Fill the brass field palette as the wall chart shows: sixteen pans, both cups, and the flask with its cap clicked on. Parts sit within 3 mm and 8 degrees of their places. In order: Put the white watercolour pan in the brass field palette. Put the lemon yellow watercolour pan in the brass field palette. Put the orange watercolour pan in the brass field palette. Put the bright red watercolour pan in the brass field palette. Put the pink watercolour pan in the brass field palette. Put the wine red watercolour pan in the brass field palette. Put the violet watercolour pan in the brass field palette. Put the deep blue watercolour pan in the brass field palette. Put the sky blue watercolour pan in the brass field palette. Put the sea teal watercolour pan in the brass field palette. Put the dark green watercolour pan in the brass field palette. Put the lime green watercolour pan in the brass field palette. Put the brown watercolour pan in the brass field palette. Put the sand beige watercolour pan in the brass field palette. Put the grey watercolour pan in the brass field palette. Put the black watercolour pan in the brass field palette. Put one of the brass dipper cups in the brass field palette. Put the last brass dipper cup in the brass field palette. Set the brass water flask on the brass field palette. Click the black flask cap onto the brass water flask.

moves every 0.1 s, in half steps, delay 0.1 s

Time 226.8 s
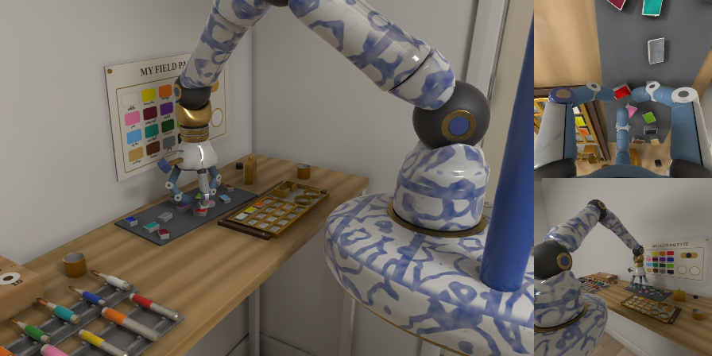C522 R463613486501600499458501591027t500479632i519511633m482510632e506497443

R500524500
R502516500
R502508500
R500504500t500503500i498499500m502499500
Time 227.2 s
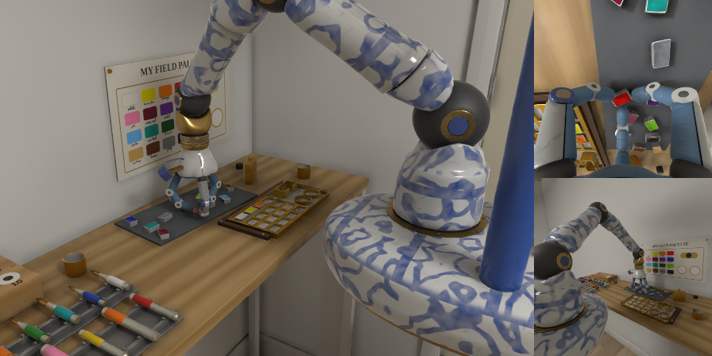C522 R463617486501600499458501591027t500479632i519511633m482510632e504499444

Rt500505500i496498500m504498500
Rt500505500
Rt500504500i496497500m504498500
Rt500499500i496497500m499500500
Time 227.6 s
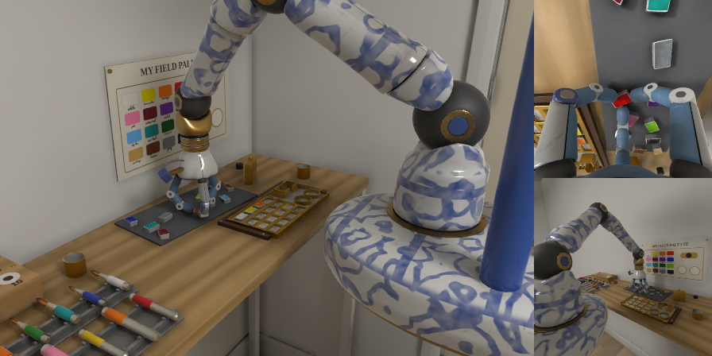C522 R463618486501600499458501591021t500482633i516510633m484510633e504500444

Ri496497500m499500500
Rt500501499i499500499m502498499
Rt500503499i499500498m504498498
Rt500503499
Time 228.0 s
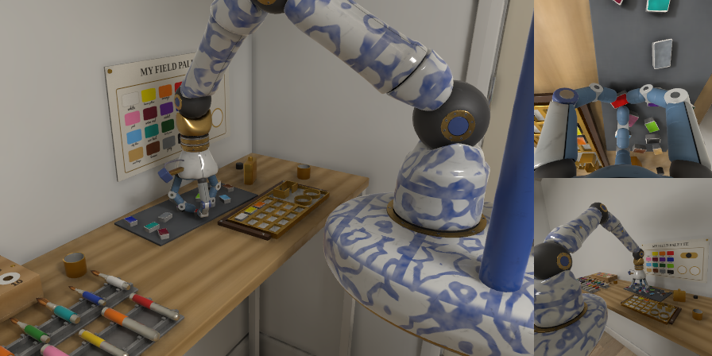C522 R463618486501600499458501591018t500482633i512507633m484509633e504500444

Rm504497498
R500498502
R500486502m503496498
R504474503502498500500
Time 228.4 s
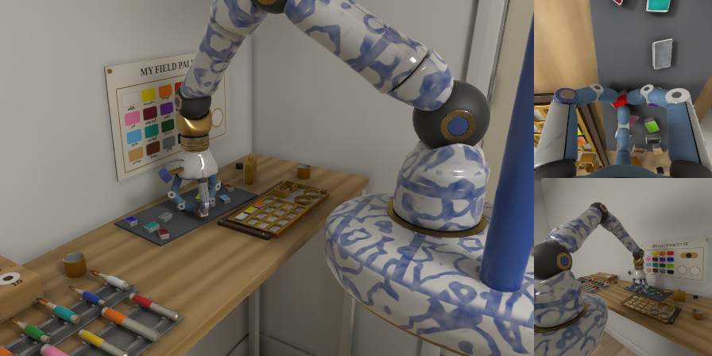C522 R463618486501600499458501591017t500483633i513507631m485510633e504500444

R515472506502486500500
R532478513500472500500
R549484522498458500500e529472521
R562488528498448500500
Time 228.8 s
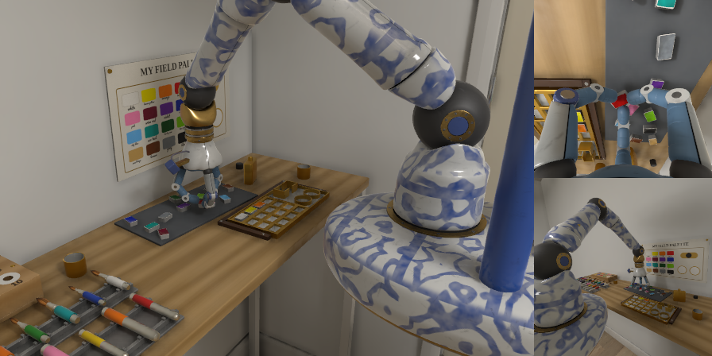C522 R467613488500600500448500586017t500483633i513507631m485510633e508495445

R570492531500442500500
R570494531500440500500
R568496531500440500500
R568498531500442498500
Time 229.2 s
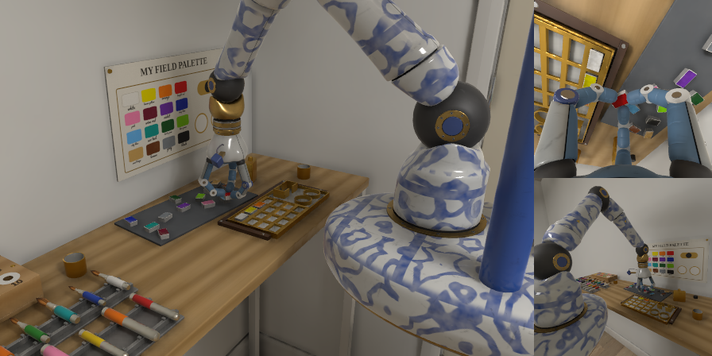C522 R481611494500600500418500557017t500483633i513507631m485510633e516488452

R568500529500442498500
R565504527500444500500
R551508522500456500500
R538510518500468498500
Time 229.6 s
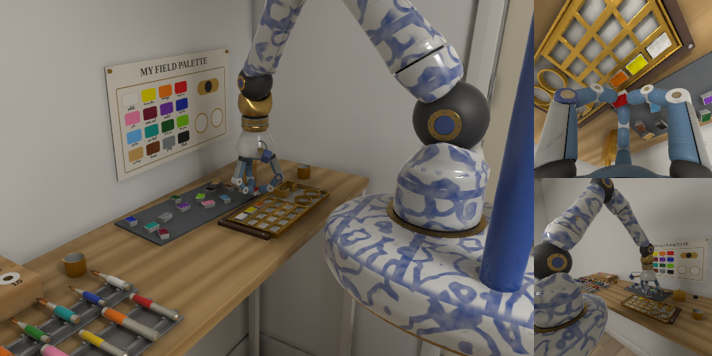C522 R496611500500600500401500517017t500483633i513507631m485510633e525484460

R519506509500482498500
hold
hold
R500500500
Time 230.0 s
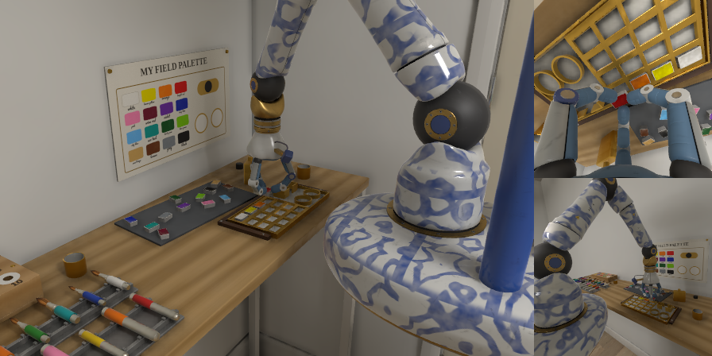C522 R501612502500600500400500501017t500483633i513507631m485510633e528484463

R500502500
R502516500500504500500
R502528500500506500500i500500501m502496498
R500524500t500501499i500500501m501499499
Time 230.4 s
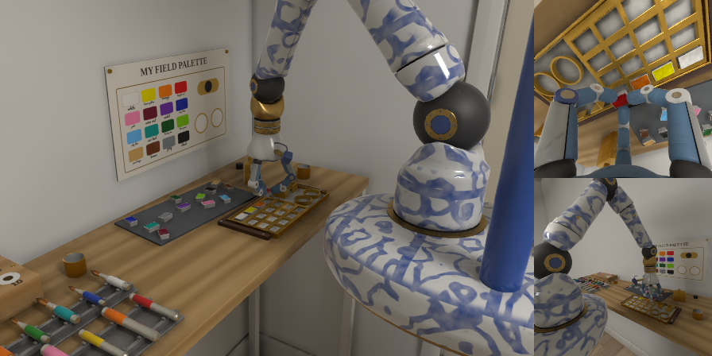C522 R501614502500600500400500503017t500483633i513507631m485510633e527485464

R500512500t500499500i501500500m499500500
Rt500498500i501501499m499501500
R500502500t500497500i502501499m498501500
Rt500498500i503502500
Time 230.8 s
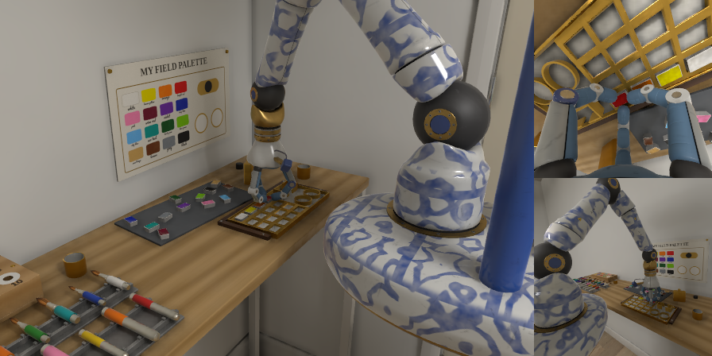C522 R501617502501600500400501504018t500482633i513507631m484510633e526487466

R500498500t500498500i504502501m498500500
R500490500
R496480499500502500500i503502502
R478476497500508500500i502501501
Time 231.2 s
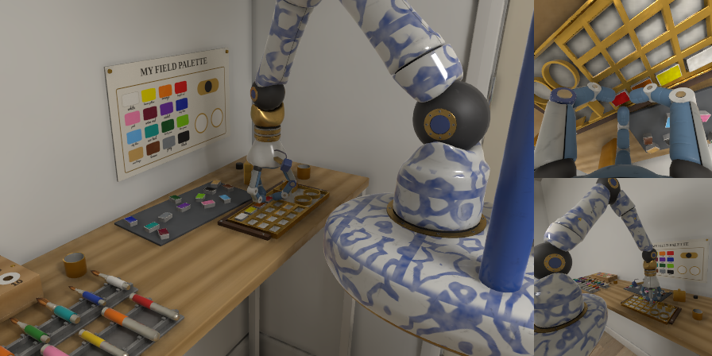C522 R501617502500600500400500504024t500479633i517510632m482511633e526486465

R455476491500518500500
R425480486500530500500
R402486482500540500500
R394494481500544500500
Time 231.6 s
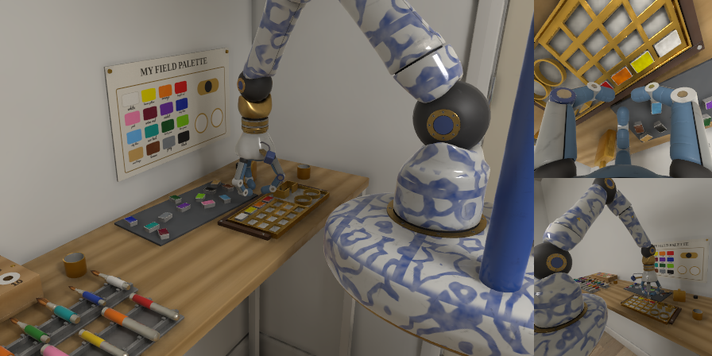C522 R492612501500600500402500518026t500479633i518510633m482510633e523486460

R398500482500542500500e443540466
R419508485500534502500e452538474
R443512489500524502500e468530487
R470508495500512502500
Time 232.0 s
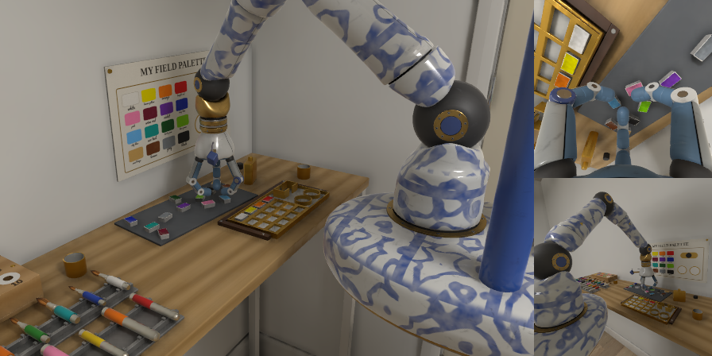C522 R471612497501600499411501546026t500479633i518511633m482510633e511494454

hold
hold
hold
R500500500
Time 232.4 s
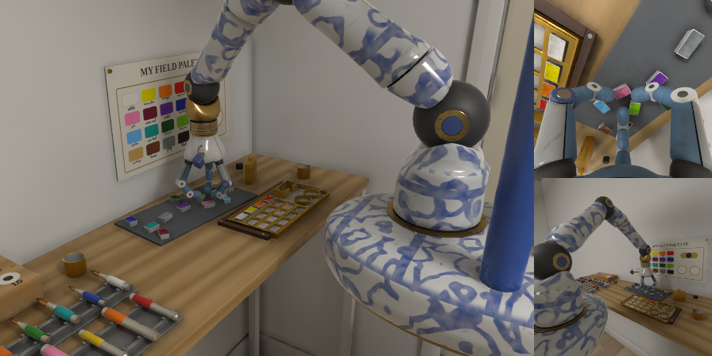C522 R467613496500600499414501551026t500479633i518511633m482510633e509497453

R500502500
R500512500502500500500
R500522500
R500522500
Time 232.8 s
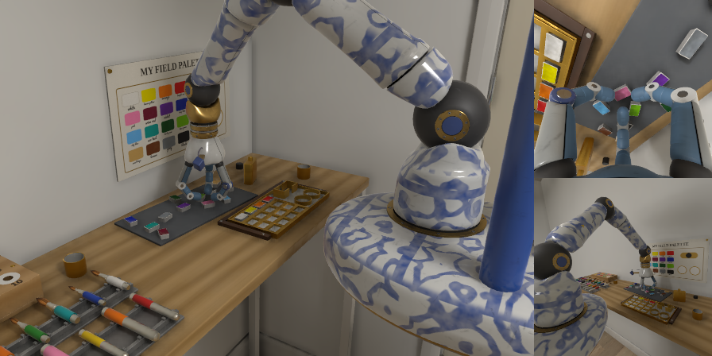C522 R467615496500600500414500551026t500479633i518511633m482510633e509497453

R500518500
R500510500
R500504500t500503500i498499500m503498500
Rt500506500i496498500m505497500
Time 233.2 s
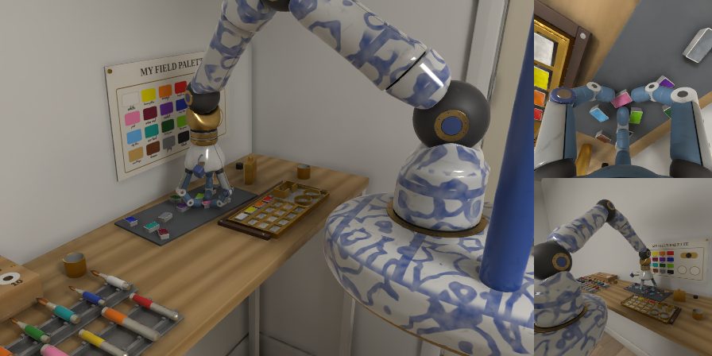C522 R467618497500600500414500551026t500479633i518511633m482510633e507499454

hold
Rt500505500i496498500m505497500
Rt500499499i496497500m501499499
Rt500501498i499499499m503497497
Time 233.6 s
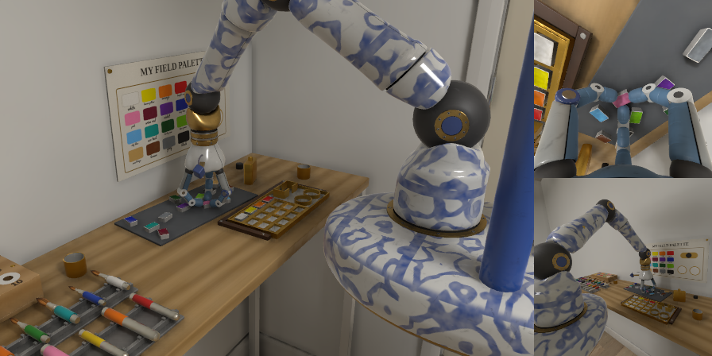C522 R467618497500600500414500551019t500483634i515509633m485510635e507499454

R500498500t500503497i498499498m505496496
R500486500m504497497
R502474498
R516472486500492500500
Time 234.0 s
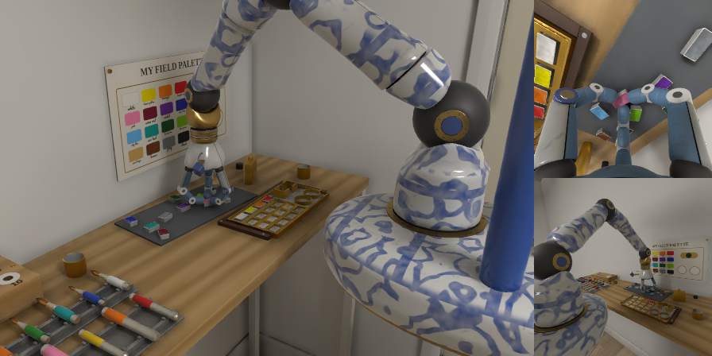C522 R467616497500600500414500551018t500482633i514508632m485510634e508498454

R537476471500480500500
R558480455500466500500
R574486443500458498500
R581494438500454498500
